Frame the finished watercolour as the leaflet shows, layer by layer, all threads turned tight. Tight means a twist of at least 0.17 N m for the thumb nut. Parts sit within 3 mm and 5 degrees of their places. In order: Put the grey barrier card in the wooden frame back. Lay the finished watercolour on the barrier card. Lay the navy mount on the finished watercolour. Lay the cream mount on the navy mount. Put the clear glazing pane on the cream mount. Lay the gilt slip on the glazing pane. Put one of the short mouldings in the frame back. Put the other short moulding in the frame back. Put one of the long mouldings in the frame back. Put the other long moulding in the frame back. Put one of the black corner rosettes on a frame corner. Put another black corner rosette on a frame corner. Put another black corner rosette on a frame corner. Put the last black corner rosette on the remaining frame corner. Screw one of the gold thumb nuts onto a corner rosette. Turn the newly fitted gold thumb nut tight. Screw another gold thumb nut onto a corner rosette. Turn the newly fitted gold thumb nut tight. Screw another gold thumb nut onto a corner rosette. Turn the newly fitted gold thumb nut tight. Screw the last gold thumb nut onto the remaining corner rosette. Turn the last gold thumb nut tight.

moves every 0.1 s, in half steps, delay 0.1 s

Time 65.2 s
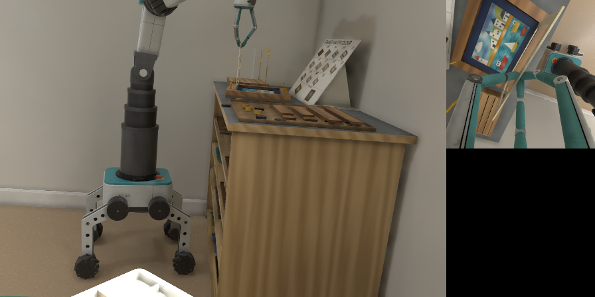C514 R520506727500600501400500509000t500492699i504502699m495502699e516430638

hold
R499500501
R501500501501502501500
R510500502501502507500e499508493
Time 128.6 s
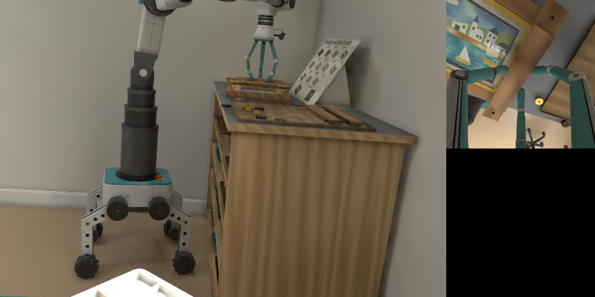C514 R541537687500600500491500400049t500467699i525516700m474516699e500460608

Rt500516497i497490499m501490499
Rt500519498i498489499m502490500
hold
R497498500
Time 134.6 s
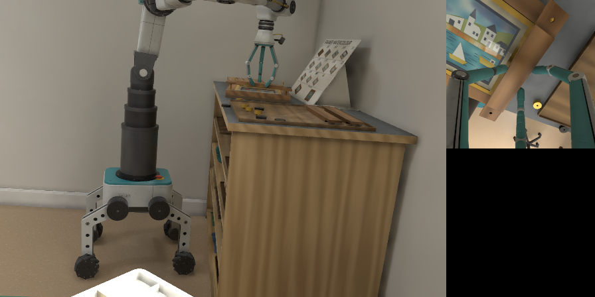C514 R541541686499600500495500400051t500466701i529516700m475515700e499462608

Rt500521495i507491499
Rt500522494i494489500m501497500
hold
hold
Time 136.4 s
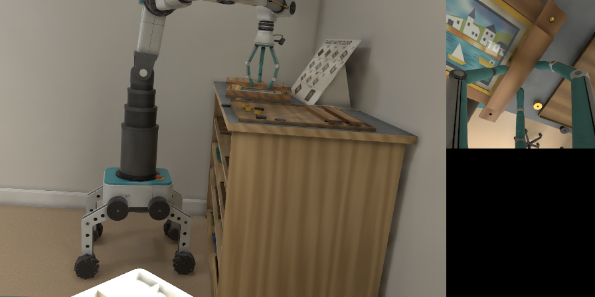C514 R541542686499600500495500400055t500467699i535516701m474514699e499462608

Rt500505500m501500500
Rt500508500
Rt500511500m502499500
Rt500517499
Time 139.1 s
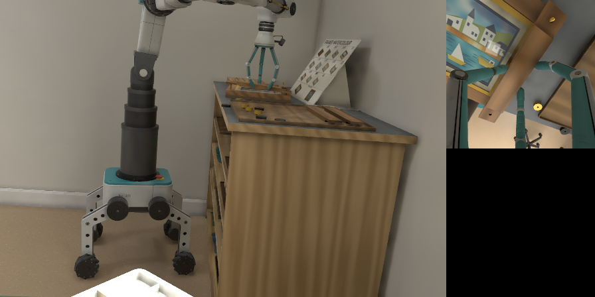C514 R541542686499600501495501400055t500466700i535515701m475515700e499462608

Rt500522496m500499500
R497498500t500526493
R499498499499498501500
R500498497500500506500
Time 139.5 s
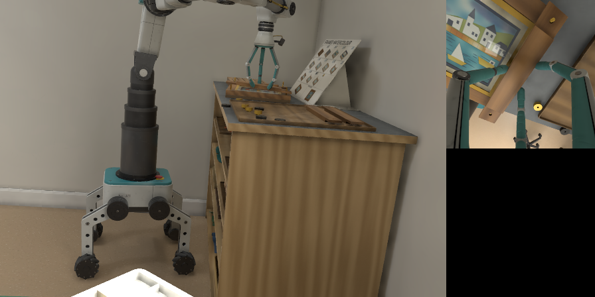C514 R541542686499600500495500400054t500468701i535517701m475516699e500462608

R500500494500500508500t500503499
R500504494t500505498m500496499
R499508496t500507497m500494499
R499512499t500514496m500495499
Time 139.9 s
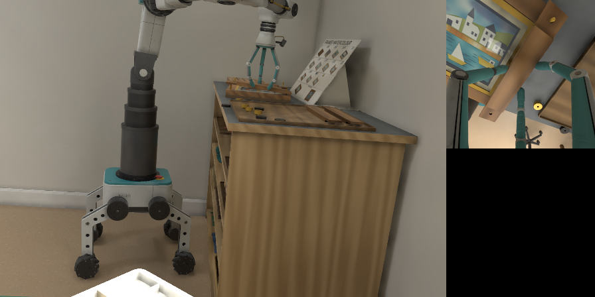C514 R541543686496600501495500400055t500466700i535515701m475515700e500462609

R497512500t500520496m500497500
R497514500t500524495m500499500
R497514500
R499514499
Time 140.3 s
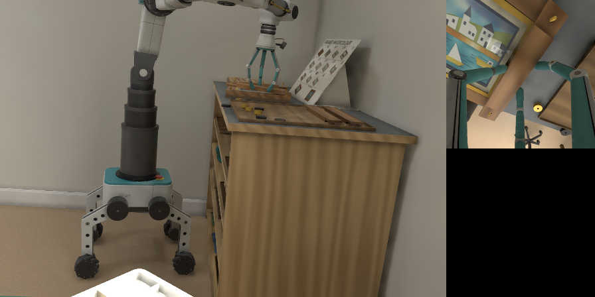C514 R541545686496600501495500400054t500466699i534515701m474514699e501463609

R497514497
R497514497
R497516497
R497516497
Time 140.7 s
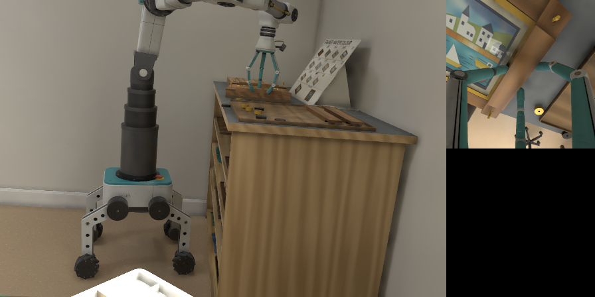C514 R541547686496600501495500400053t500467699i534516701m474515699e501464609

R499516496
R499496499500500500500t500504500m501499500
Rt500507501
Rt500510501m502497500
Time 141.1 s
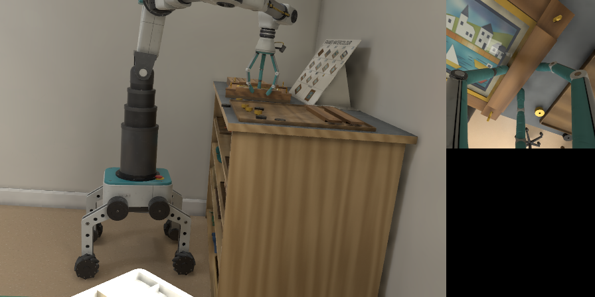C514 R541548686496600501495501400053t500468699i533517701m474515699e501464609

R497498500t500516500
Rt500520497m501499500
Rt500524495m501499500
R497502497497498500500t500516496i499493499
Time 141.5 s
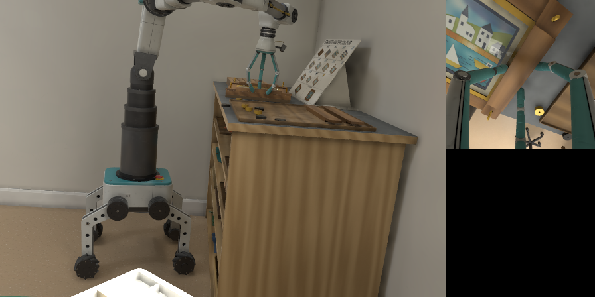C514 R541548686496600502494501400053t500467702i533516701m475515700e500464609

Rt500503500i500498500m500499500
R497494494t500498501i501499500m499499500
R497476497t500497501i502500500m498500500
R499456499t500498500m498501500
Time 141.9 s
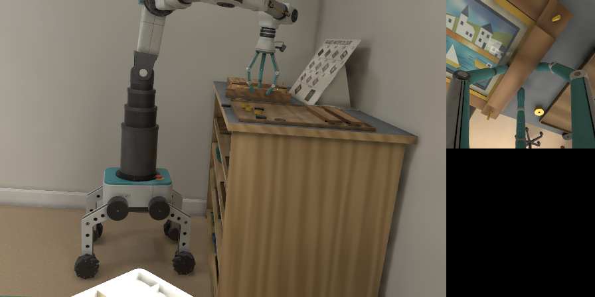C514 R541547686496600501495501400054t500465702i533517701m475515700e500464609

R499438499t500499499i503502500m497502500
R500436497500502500500t500495498i505504499m494504500
R502450493500504500500t500494498i505505499m492505500
R508468488499510501500t500496499i501503499
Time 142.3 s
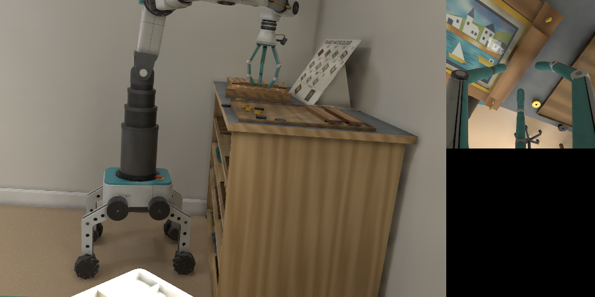C514 R541540685496600501495500400062t500462702i536518701m471517700e500462608

R515482472499518501500t500500499i498501499
R524490456497526500500t500502499i496499499
R533496436499536499500
R542496425497542497500
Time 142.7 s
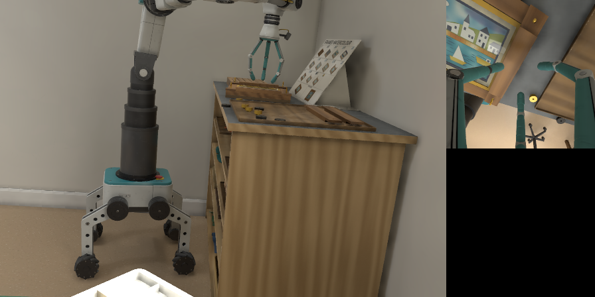C514 R544536681495600500486500401070t500459700i537521700m465520700e498462607

R545498420497546497500
R545498420497546497500e472502482
R545498420497546497500
R544496418497546497500
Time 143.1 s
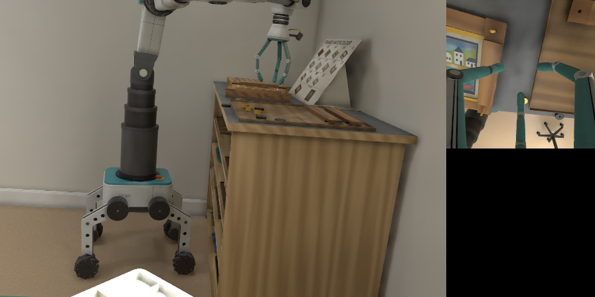C514 R551536668496600501462499408068t500460699i535520699m465521700e492463603

R547496418497546497500
R545498417497548500500
R545498417499548499500
R545496420499548499500
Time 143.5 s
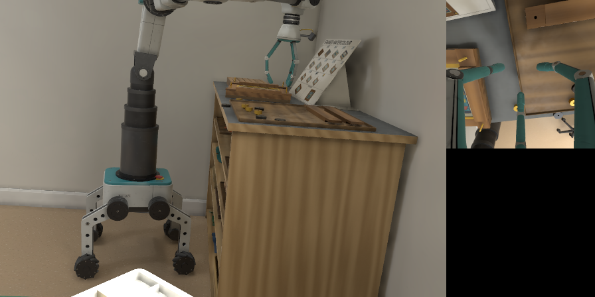C514 R560536654497600501438499421068t500460699i535520699m465521700e489463601

R545496420497546497500
R545496420497546497500
R545498420497546497500
R544496418497546497500
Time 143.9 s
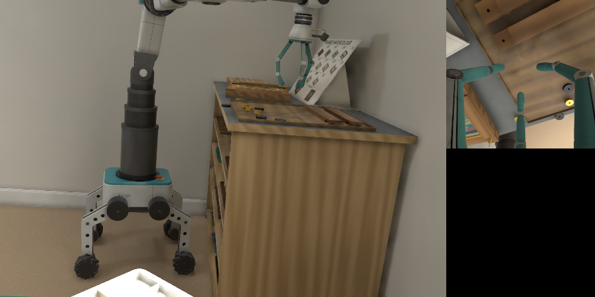C514 R568535640498600501419499441068t500460699i535520699m465521700e488464601

R544496418497546497500e511494506
R545496420497546497500e518492511
R545498420497546497500
R544504421497546497500
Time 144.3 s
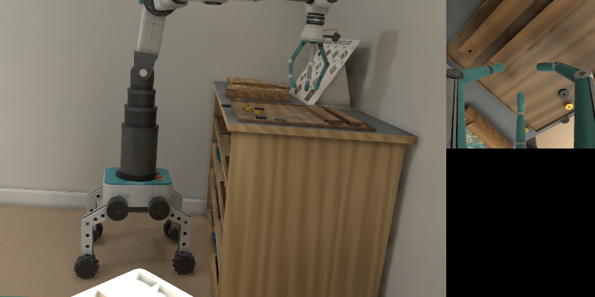C514 R576535626499600501406499465068t500460699i535520699m465521700e490463602

R538516432499540499500
R530530444499532499500
R520544462499522499500
R511550476497514497500
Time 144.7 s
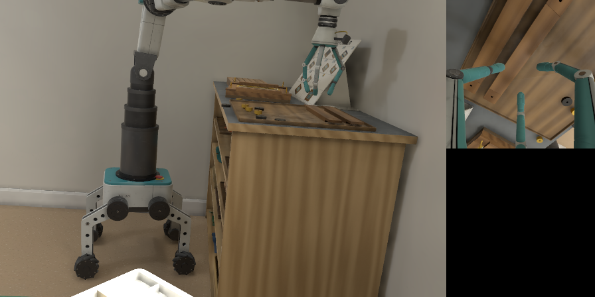C514 R583538613499600501401499488068t500460699i535520699m465521700e494463604

R505542490
R500528497
hold
R497502503
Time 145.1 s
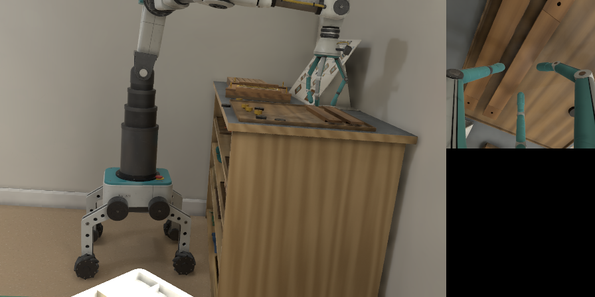C514 R584546610500600500400500495068t500460699i535520699m465521700e495466605

hold
hold
hold
R494506503
R493518504501502501500
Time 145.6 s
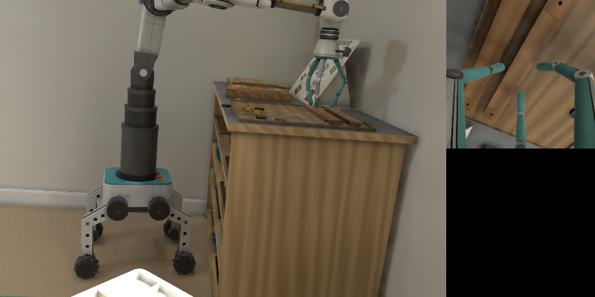C514 R585547610500600499400500495068t500460699i535520699m465521700e495466604

R493530504
R494534503
R497528503
R497518503
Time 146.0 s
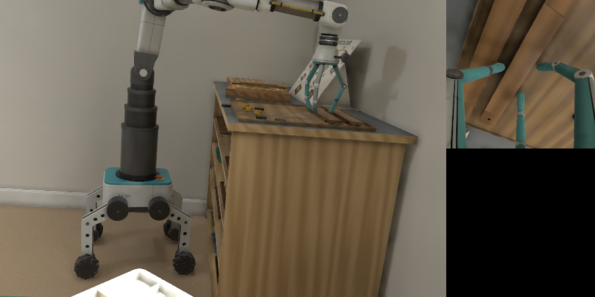C514 R584552610499600500400499495068t500460699i535520699m465521700e495467605

R497508503
hold
hold
hold
Rt500512500i490494500m510494500
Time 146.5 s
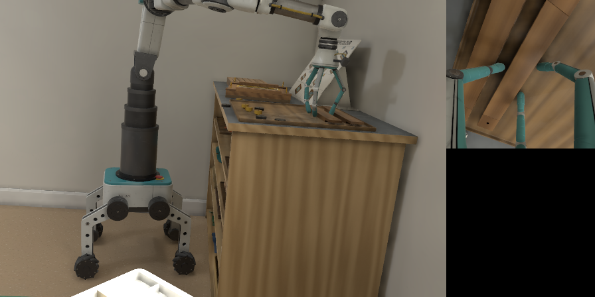C514 R584554610499600500400499495068t500460699i535520699m465521700e495468605

hold
Rt500509500
Rt500507500i495496500m505496499
Rt500510499i493494499m506494498
Rt500514498i492492499m507492498
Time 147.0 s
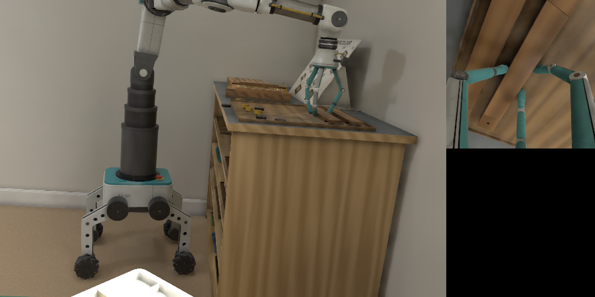C514 R584554610499600500400499495051t500467700i527517700m473517700e495468605

Rt500516496i491490498m507490497
Rt500519495i492489497m507488497
Rt500521494i493487496m507487496
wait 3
R496482501
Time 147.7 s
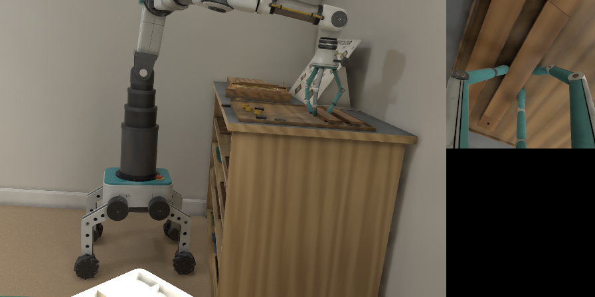C514 R584554610499600500400499495047t500469700i524516699m475516699e495468605

R496464501
R497434503
R497416506
R497414511
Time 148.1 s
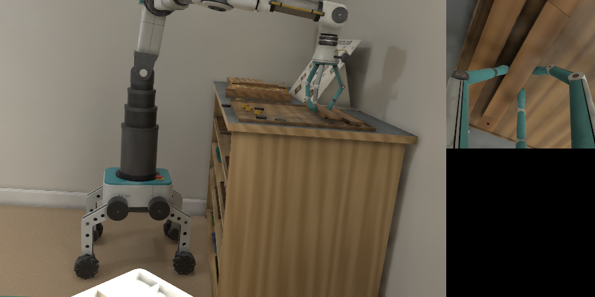C514 R584550610500600500400500496047t500469700i524516699m475516699e494467604

R495426518
R493446534e500482503
R491464552500502500500
R486478584
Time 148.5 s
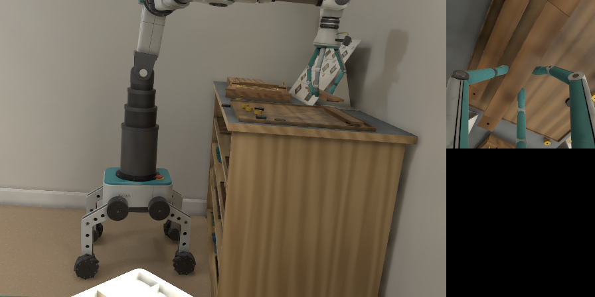C514 R584537613500600500400500496047t500469700i524516699m475516699e494464604

R482488613500504500500
R480494634500504500500
R477496642500506500500
R477496642
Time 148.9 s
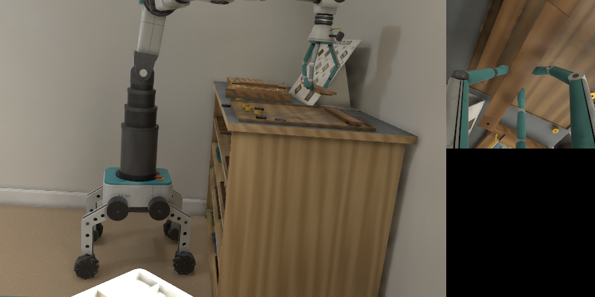C514 R582535629500600500400500497047t500469700i524516699m475516699e495462605

R477496642501506501500e536494527
R477496642e541490533
R477496642501506501500e545490537
R477496642e547490541
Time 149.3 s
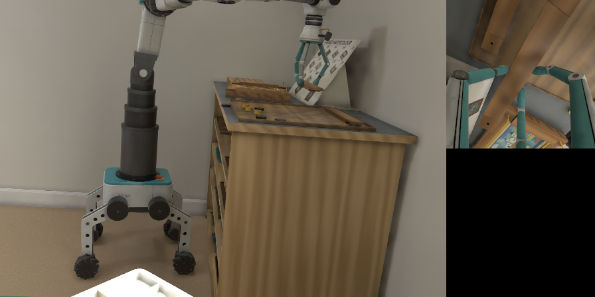C514 R578535653500600500400500500047t500469700i524516699m475516699e500461609

R478496641501506499500e548488546
R479496642
R477498642501506499500
R477500642
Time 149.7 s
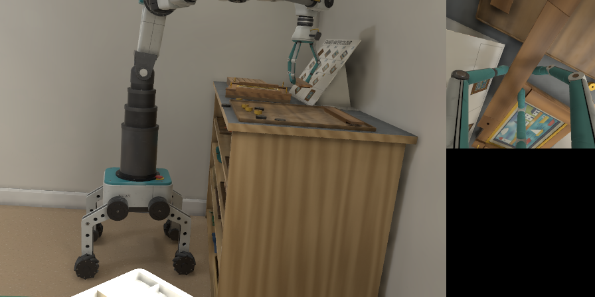C514 R575535676500600500400500503047t500469700i524516699m475516699e509459617

R478498641500504500500
R478496641500504500500
R477496639500504500500e556488584
R480498628501504499500
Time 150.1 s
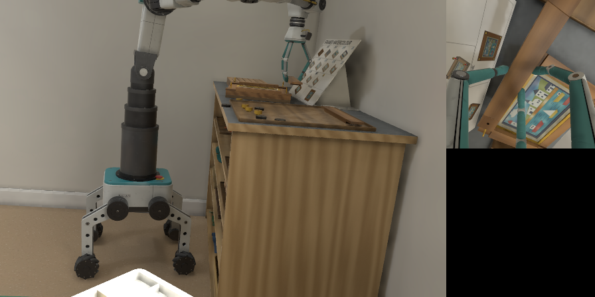C514 R572535700500600500400500506047t500469700i524516699m475516699e519458629

R483498608501504499500
R487500575
R491504544
R494508520
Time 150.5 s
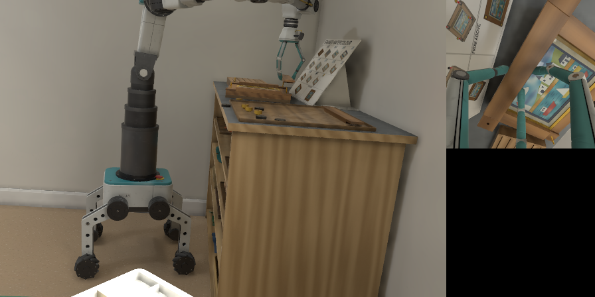C514 R569535719500600500400500508047t500469700i524516699m475516699e526456641

R497510508
R497510506
R497508503
hold
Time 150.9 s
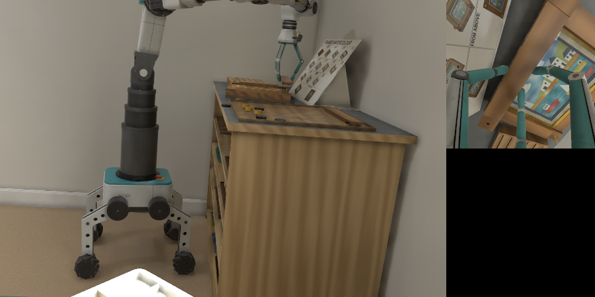C514 R569537722500600500400500508047t500469700i524516699m475516699e527457643

hold
hold
hold
R499496501500502500500
R501496501
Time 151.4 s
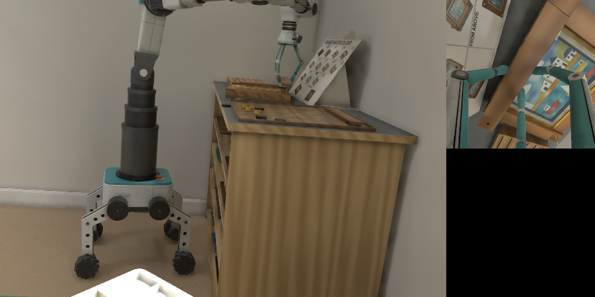C514 R569538722500600500400500508047t500469700i524516699m475516699e527457643

R501500501
R499504501
R497510503
R496512501
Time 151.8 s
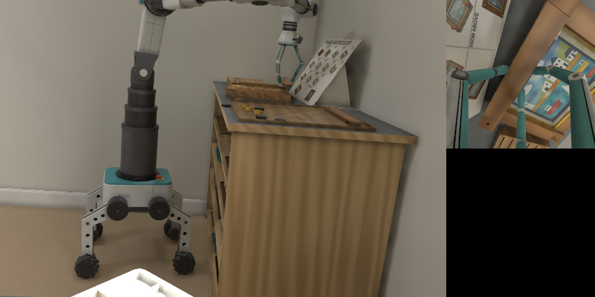C514 R569539722500600500400500509047t500469700i524516699m475516699e528457643

R499512501
R499510501
R499508501
R497506503
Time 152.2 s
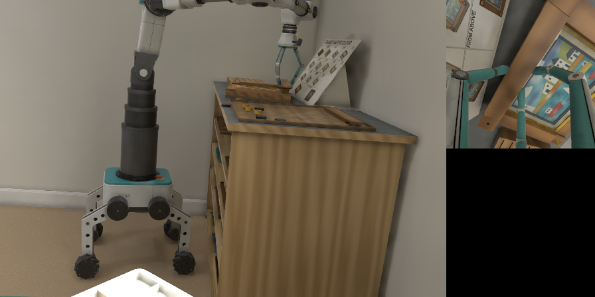C514 R569541722500600500400500509047t500469700i524516699m475516699e528459643

R496506501
R499506501
R500508500
R500510500
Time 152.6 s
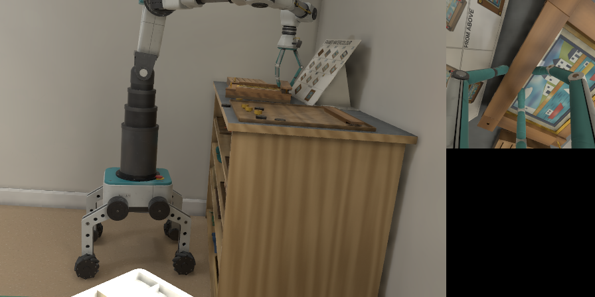C514 R569543722500600500400500509047t500469700i524516699m475516699e528459643

R499512501
R499512501
R499512501
R499512501
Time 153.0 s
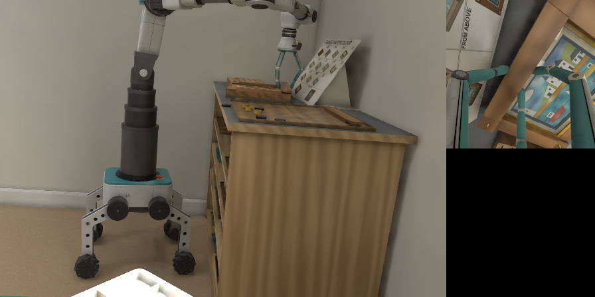C514 R570545722500600500400500509047t500469700i524517699m475516699e528460643

R499512501
R499512501
R499512501
R499512501
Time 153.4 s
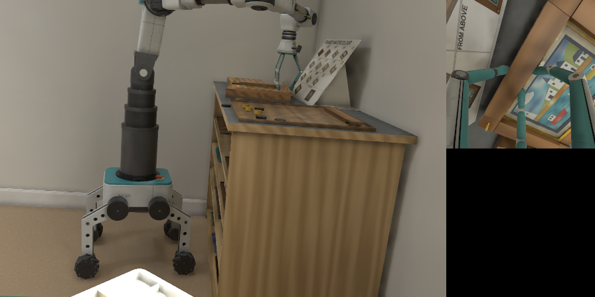C514 R570548722500600500400500509047t500469700i524517699m475517699e528462644

R499498501
Rt500502500i501497500m499497501
Rt500504500i503495501m499495502
Rt500505500i504492501m499492502
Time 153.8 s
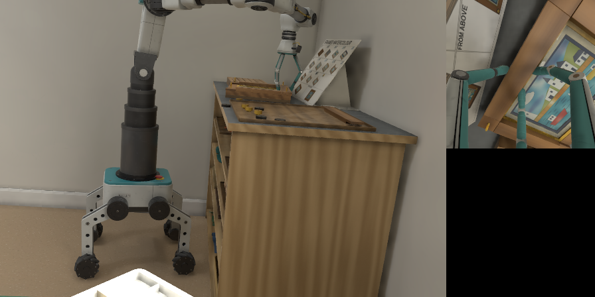C514 R570548722500600500400500509048t500469700i524517699m475517699e528462644

Rt500508500i503489501m499489502
Rt500511499i503487500m500487500
Rt500513498i500490499m502490498
Rt500506499i501494499m500494499
R500500500t500500499i500501500m500501500
R500488500t500499500i501501500m499501500
R500466500t500498500i502501500m498501500
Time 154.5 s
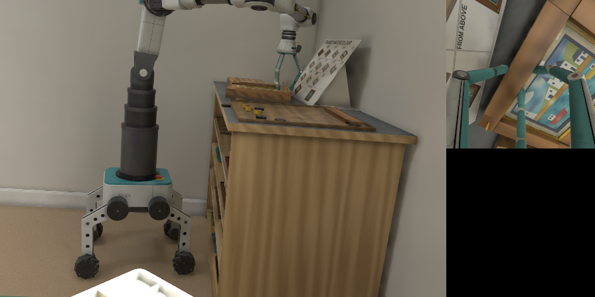C514 R569547722500600500400500509049t500467701i525517700m475517701e528462644

R499446499t500497500i503500500m497500500
R497432497t500496500i504501500m496501500
R496442493t500493499i508503499m491504499
R498458489
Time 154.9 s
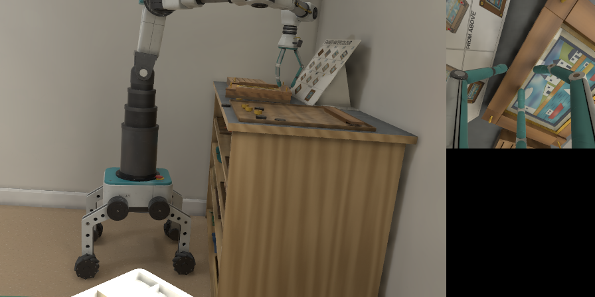C514 R570541721500600500400500509056t500464701i528518701m472518701e528459643

R500478467t500497499m495501498
R502488438500498500500
R504494401
R504496376500496500500i500499500
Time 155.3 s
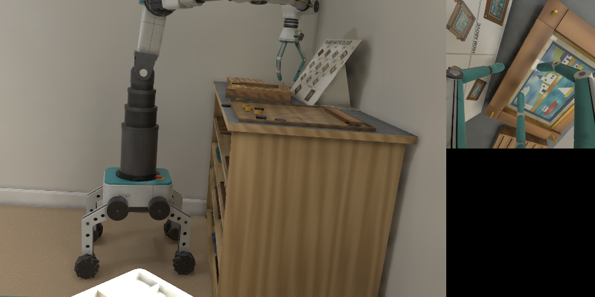C514 R570536717500600500400500509069t500459700i535521700m464521699e525457639

R505496361500494500500e439504412
R508498359m501500500
R512498358500494500500
R519498359
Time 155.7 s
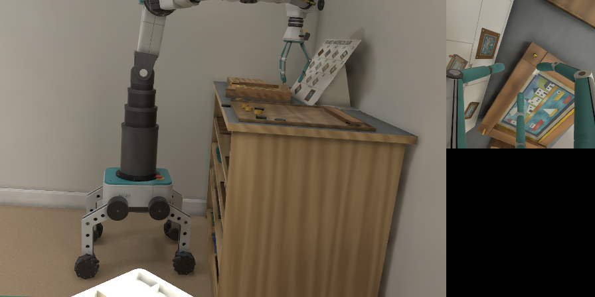C514 R571535695500600501400500506069t500459699i535520700m464520699e516458624

R528496359499494501500
R536496363
R543496364497494500500
R549498367
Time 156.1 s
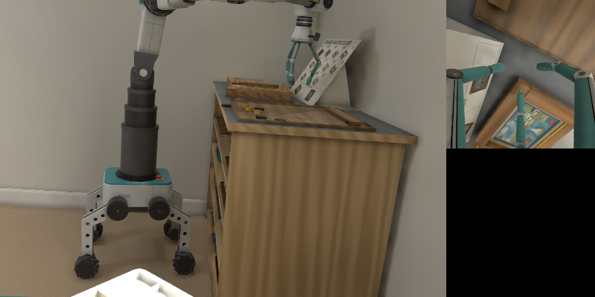C514 R576535668500600501400500503068t500459699i535520700m465520699e505461613

R553498369499494499500e485500487
R556498369e492500494
R556496369499494499500
R556496369
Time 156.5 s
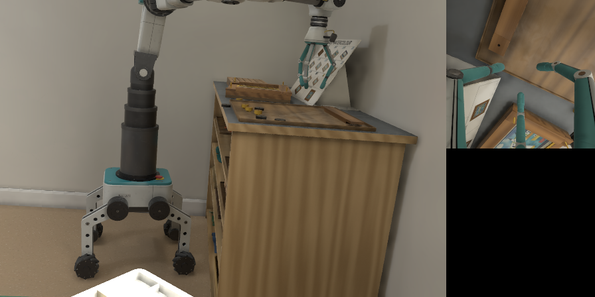C514 R584536648499600501400499500068t500459699i535520700m465520699e503461611

R554498370499494499500
R554498370
R548508387497496497500
R537520408496496498500
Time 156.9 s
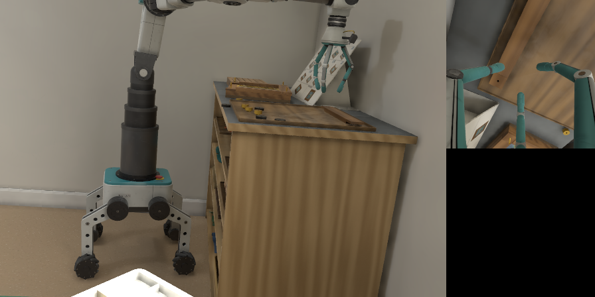C514 R594536626499600501400499497068t500459699i535520700m465520699e505462613

R525536439
R516548461
R508548479
R500538492
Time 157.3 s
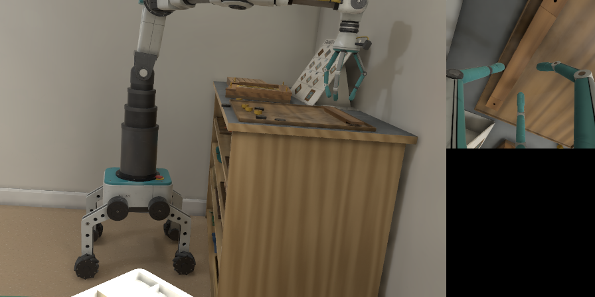C514 R600541612499600500400499495068t500459699i535520700m465520699e510465617

R499522499
R497508503
hold
hold
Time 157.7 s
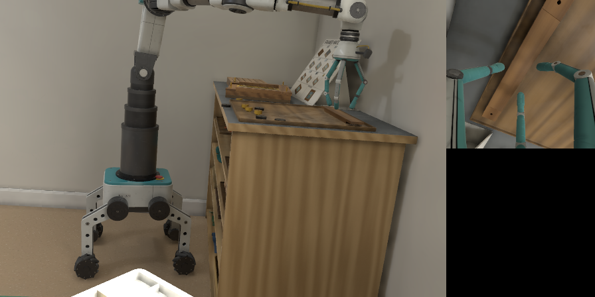C514 R600547611500600500400500495068t500459699i535520700m465520699e510467617

hold
R494508503
R493518504501500499500
R493530504
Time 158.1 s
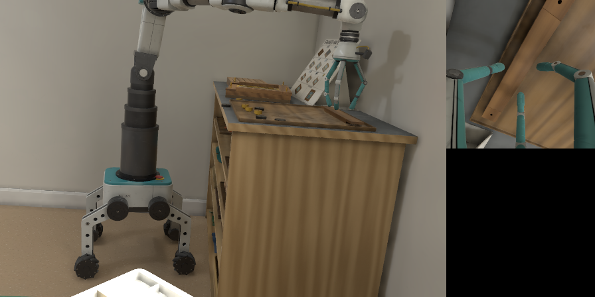C514 R600548611500600500400500495068t500459699i535520700m465520699e510467617

R496532504
R497526503
R497516503
R496506501
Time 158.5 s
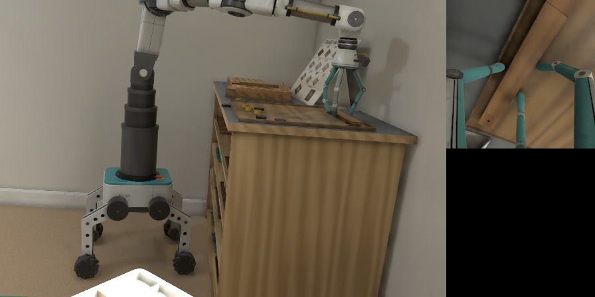C514 R600553611500600500400500495068t500459699i535520700m465520699e510469617

hold
hold
hold
Rt500512500i490494500m510494500
hold
